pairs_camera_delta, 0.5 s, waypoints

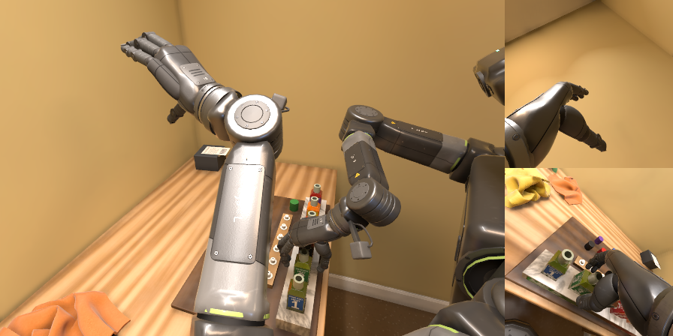R 118 220 584, 0 85 52, -95 -16 26, 60, tips 15 9 124, 24 84 125, 6 84 125, -10 40 64, -22 40 57. L -159 -143 435, -73 2 68, 29 92 28, 96, tips 15 12 123, 21 -106 124, 4 -106 125, -13 -107 122, -28 -104 102. Camera 574, -2 -87 -49

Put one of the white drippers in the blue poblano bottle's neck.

R: position x=-21 y=-70 z=-35 rotation rx=-1.1 ry=-10.6 rz=-7.4 thumb thumb_x=+0 thumb_y=+0 thumb_z=+0 index index_x=+0 index_y=+0 index_z=+0 middle middle_x=+0 middle_y=+0 middle_z=+0 ring ring_x=+0 ring_y=+0 ring_z=+2 little little_x=+1 little_y=+0 little_z=+2 | L: position x=+0 y=+0 z=+0
